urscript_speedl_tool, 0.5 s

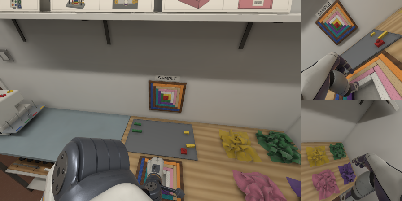R 448 216 224, 0 100 0, 86 0 52, 96, tips 15 -12 123, 21 106 124, 4 106 125, -13 107 122, -28 104 102. L 43 679 344, 6 92 38, -13 38 -91, 13, tips 15 -27 124, 15 -67 125, 6 -44 74, -10 -40 66, -21 -39 59. Base. Camera 739, 0 58 81, 100 0 0

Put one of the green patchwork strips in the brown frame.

speedl(in_tool([0.000, 0.000, 0.000, 0.00, 0.00, 0.00]), a=5) # right
rq_move(0) # right
set_thumb([0.000, 0.000, 0.000]) # right
set_index([0.000, 0.000, 0.000]) # right
set_middle([0.000, 0.000, 0.000]) # right
set_ring([0.000, 0.000, 0.000]) # right
set_little([0.000, 0.000, 0.000]) # right
speedl(in_tool([-0.105, -0.144, 0.051, -0.21, 0.00, 0.00]), a=5) # left
rq_move(219) # left
set_thumb([0.000, 0.000, 0.000]) # left
set_index([0.000, 0.000, 0.000]) # left
set_middle([0.000, 0.000, 0.000]) # left
set_ring([0.000, 0.000, 0.000]) # left
set_little([0.000, 0.000, 0.000]) # left
set_base([0.000, 0.000, 0.000])
